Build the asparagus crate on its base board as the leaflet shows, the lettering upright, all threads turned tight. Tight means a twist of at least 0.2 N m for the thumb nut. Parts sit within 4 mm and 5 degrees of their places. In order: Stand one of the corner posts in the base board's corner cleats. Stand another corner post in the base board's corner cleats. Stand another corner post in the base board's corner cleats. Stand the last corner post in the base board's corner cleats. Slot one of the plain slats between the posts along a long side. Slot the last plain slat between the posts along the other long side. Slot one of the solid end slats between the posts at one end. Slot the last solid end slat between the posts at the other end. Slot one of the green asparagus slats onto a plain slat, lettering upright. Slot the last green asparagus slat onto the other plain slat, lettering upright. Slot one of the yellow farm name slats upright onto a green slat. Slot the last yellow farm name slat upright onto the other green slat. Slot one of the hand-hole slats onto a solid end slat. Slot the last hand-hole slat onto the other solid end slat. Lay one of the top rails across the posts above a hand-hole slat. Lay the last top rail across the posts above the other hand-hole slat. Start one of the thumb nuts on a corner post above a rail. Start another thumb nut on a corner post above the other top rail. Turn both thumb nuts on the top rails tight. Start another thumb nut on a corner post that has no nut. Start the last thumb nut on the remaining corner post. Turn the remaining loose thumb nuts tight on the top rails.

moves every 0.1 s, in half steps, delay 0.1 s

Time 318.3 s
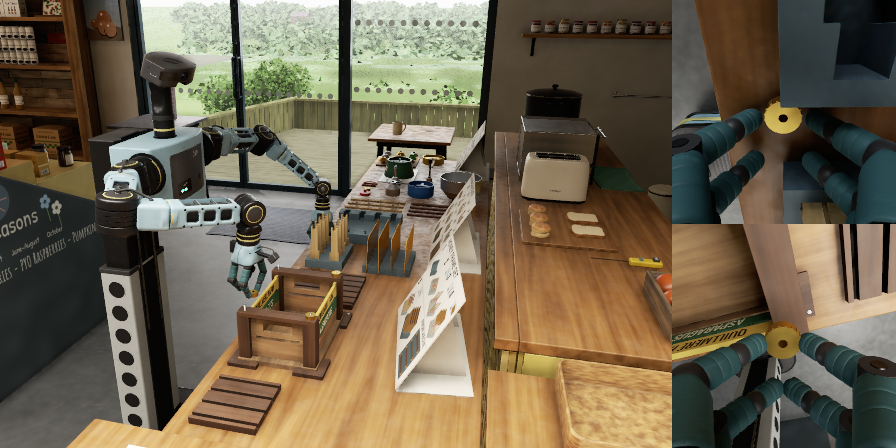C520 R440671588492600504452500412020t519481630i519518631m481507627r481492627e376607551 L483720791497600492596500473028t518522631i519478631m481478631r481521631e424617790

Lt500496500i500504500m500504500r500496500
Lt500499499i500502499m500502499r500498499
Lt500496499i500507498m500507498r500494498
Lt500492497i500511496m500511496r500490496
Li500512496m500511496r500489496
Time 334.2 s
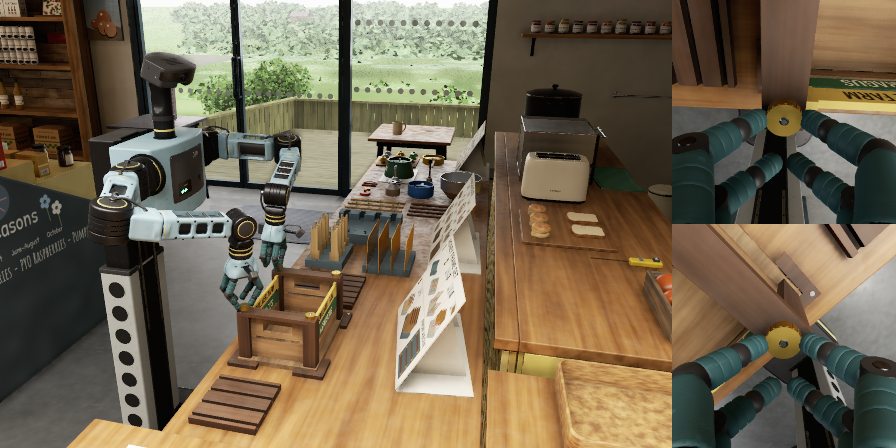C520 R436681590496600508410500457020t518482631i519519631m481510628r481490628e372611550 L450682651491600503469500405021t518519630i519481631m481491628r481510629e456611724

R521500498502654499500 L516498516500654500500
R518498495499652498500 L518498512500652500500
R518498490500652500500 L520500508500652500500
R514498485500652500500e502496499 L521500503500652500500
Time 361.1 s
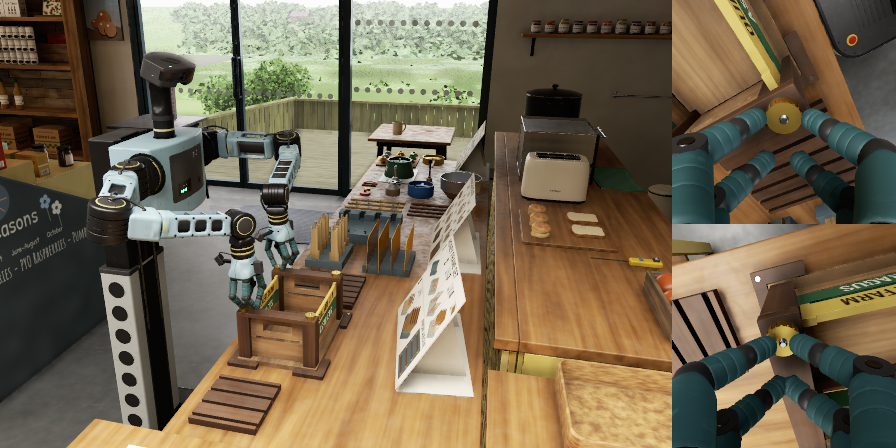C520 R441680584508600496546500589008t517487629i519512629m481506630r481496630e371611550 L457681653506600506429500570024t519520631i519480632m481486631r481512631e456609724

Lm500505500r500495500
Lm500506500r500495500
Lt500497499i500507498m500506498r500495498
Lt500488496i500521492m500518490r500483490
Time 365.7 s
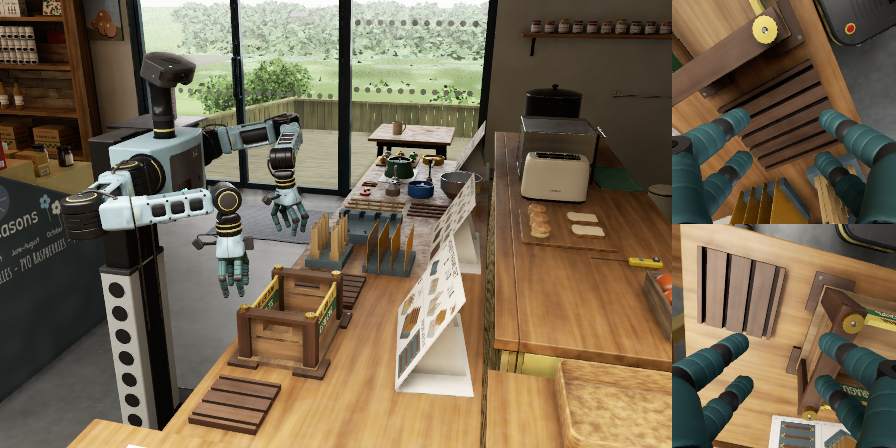C520 R437659566506600494501506600049t519467631i519533631m481532631r481467631e359607549 L462659667508600502428505569049t518533631i519468631m481467631r481533631e455597743

done
